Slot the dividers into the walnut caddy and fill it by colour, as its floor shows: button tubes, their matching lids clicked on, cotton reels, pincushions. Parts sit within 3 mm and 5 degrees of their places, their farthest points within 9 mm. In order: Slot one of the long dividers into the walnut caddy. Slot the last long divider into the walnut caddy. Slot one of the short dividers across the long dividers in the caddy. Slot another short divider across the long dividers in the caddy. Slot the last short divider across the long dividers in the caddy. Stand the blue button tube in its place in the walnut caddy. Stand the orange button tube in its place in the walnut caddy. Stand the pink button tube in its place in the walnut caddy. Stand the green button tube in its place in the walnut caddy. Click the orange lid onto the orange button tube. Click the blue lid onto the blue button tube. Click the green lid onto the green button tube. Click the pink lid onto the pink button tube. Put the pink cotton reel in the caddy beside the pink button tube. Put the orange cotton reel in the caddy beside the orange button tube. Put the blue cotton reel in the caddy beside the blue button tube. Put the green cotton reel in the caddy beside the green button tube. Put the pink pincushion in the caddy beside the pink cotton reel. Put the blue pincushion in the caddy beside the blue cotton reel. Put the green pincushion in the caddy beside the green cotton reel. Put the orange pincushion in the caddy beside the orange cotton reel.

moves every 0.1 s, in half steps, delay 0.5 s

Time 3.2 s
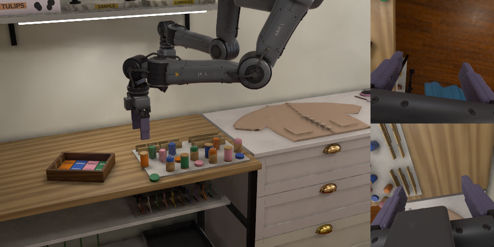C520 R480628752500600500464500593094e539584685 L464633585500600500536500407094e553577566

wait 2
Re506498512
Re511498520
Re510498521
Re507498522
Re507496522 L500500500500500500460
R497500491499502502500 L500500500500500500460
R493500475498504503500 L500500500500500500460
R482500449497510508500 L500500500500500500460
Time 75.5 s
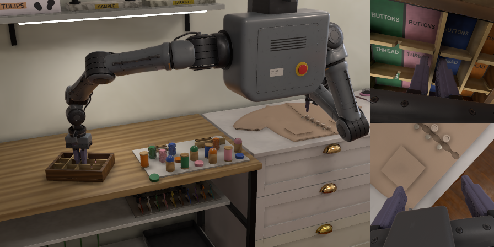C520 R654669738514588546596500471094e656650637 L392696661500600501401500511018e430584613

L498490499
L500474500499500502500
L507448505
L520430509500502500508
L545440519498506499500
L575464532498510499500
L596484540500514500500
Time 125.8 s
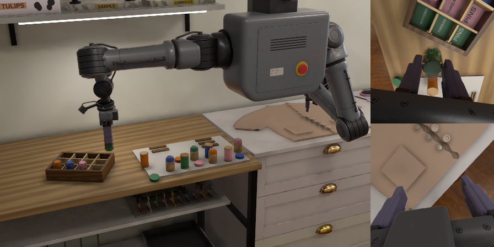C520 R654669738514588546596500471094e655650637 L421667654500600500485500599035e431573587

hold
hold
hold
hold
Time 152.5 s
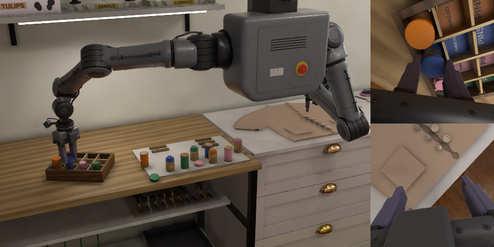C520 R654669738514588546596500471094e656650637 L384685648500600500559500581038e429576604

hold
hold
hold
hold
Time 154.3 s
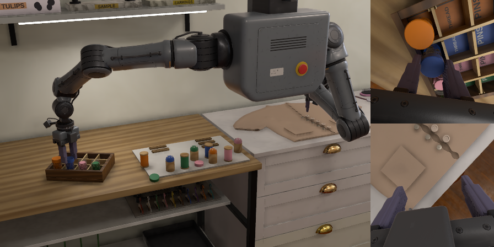C520 R654668738514588546596500471094e656650637 L384685649500600500559500580038e429576604

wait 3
L500488500
L500472500500500500505
L507454500
L518444498
L545456492502506501500
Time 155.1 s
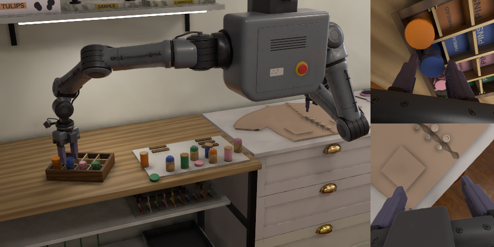C520 R654669738514588546596500471094e656650637 L384685648500600500559500580047e429576604

L571478489503512502500
L591494485502516504500
L600502486504518505500
L601504487507520505500
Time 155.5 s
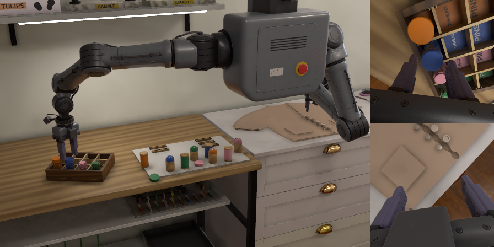C520 R654669738514588546596500471094e655650637 L385679648500600500559500580047e429574601

L600504486507522505500
L600504486507524505500
L601504487507524505500e526512448
L601504487507526505500
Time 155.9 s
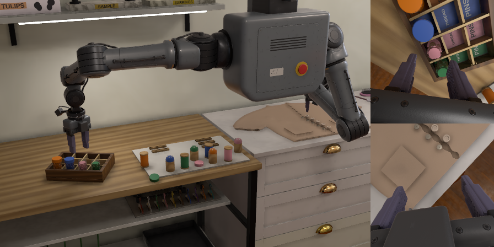C520 R654669738514588546596500471094e655650637 L399673646497600502565501576052e432573586

L601504487509526504500
L601504487509524504500
L601504487508524503500
L601504487508524503500e521506470
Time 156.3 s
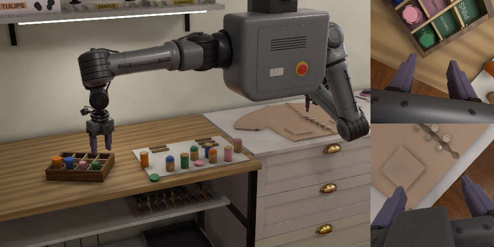C520 R654669738514588546596500471094e656650637 L421673643493600507577500564052e436574571

L598506488508524503500e515502479
L585518490508520503500e499486497
L565534494506516502500e485480521
L537554503506514499500e474488538
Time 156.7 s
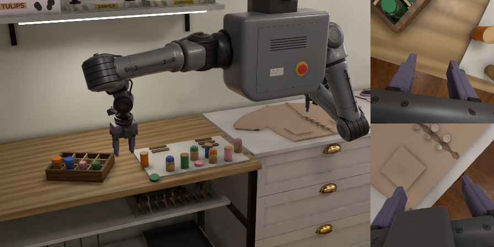C520 R654669738514588546596500471094e656650637 L443674639491599515588500548052e442576561

L513568509506514499500e469498552
L500556507504510501500e475502546
L498536506
L498518503502502501500
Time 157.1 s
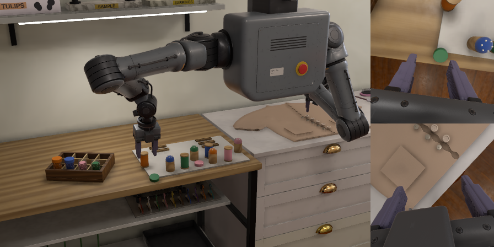C520 R654669738514588546596500470094e655650637 L464676636492597522595501532052e444575558

hold
hold
hold
hold
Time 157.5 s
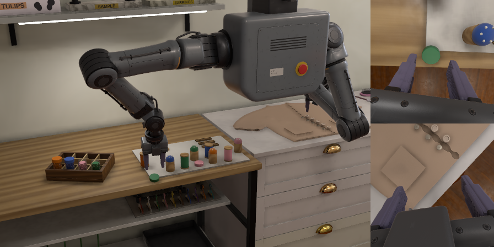C520 R654669738514588546596500471094e656650637 L469688637494596526597500523052e438574568

L499510502
L499522502
L498534503
L499542504
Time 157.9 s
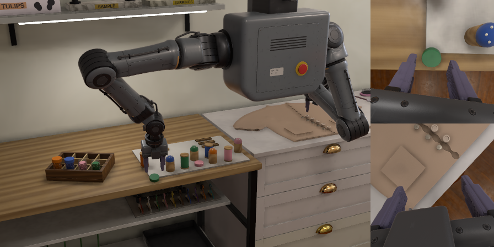C520 R654669738514588546596500471094e655650637 L469691638494596526598500522052e437575570

L499536504
L499524504
L499512502
hold
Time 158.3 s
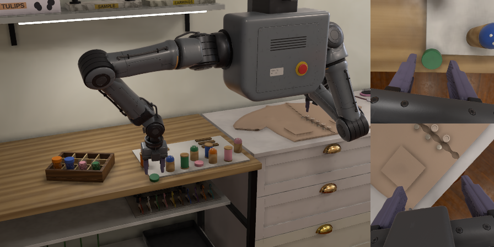C520 R654669738514588546596500471094e655650637 L468694638494596526598500522052e436576572

hold
L501500498500500500460
L500500500500502500460
L500500500500500500460
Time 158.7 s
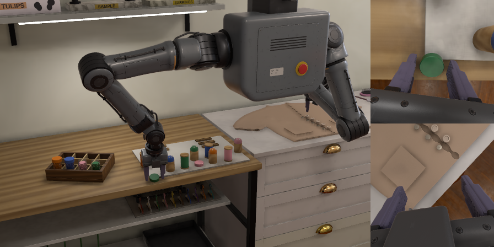C520 R654669738514588546596500471094e655650637 L468701639494596526598500522052e434579579

hold
hold
L500500500498500499460
L500500500498500499490
L500500500500502500490
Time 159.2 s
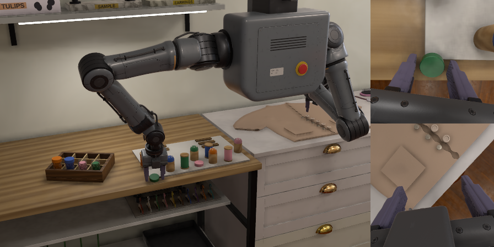C520 R654669738514588546596500471094e655650637 L468701639494596526598500521052e434580579

L500500500500500500490
L500500500500500500500
hold
hold
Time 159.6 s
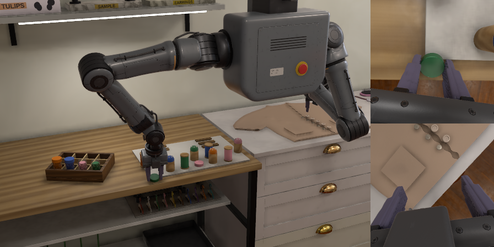C520 R654669738514588546596500471094e655650637 L468701639494596526598500522038e434580580

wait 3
L500488500
L500472500
L494448501
L486430503
L466422503500498500500
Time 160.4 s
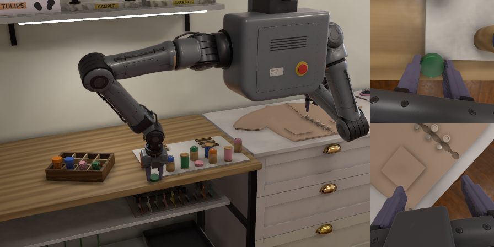C520 R654669738514588546596500471094e655650637 L468701639494596526598500521037e434580580

L448424505498496499500
L428440509492488497500
L413460510488482496500
L404478512486478495500
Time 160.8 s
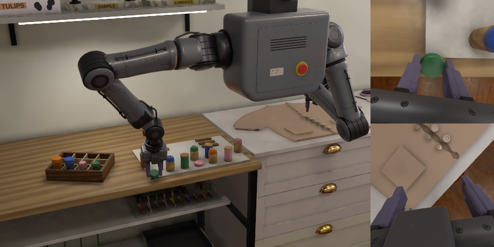C520 R654669738514588546596500471094e655650637 L468695639494596526598500521037e435577574

L401492509486474495500
L403498510486474495500
L403498510485474494500
L403498510486474493500
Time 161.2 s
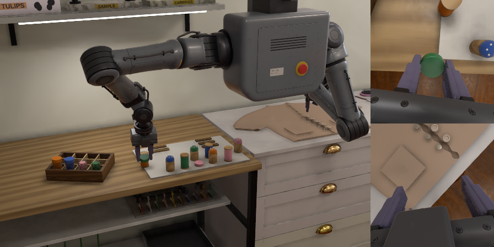C520 R654669738514588545596500471094e655650637 L457679640494597524597500526037e441571563

L406498510487476494500
L417502508489480495500
L434508508493486495500
L461516504497492498500
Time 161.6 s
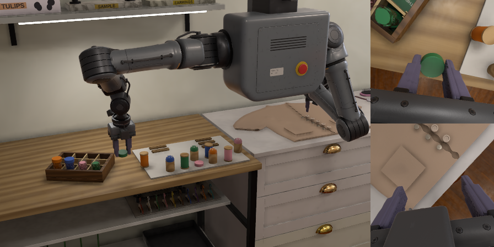C520 R654669738514588546596500471094e655650637 L436676643495599513590499543037e438572569

L483520500497496501500
L497514498497498501500
L500506500
hold
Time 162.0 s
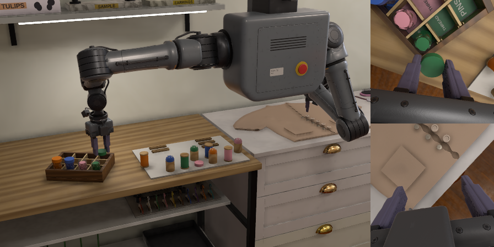C520 R654669738514588546596500471094e655650637 L415676645499600502581500559037e433574580

hold
hold
L501506498
L501514498
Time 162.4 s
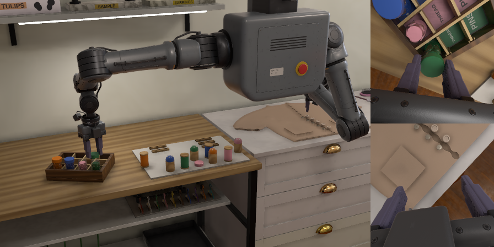C520 R654669738514588546596500471094e655650637 L410679646500600500578500562037e432575585

L501518498
L501518498
L500516500
L500514500
L503514499
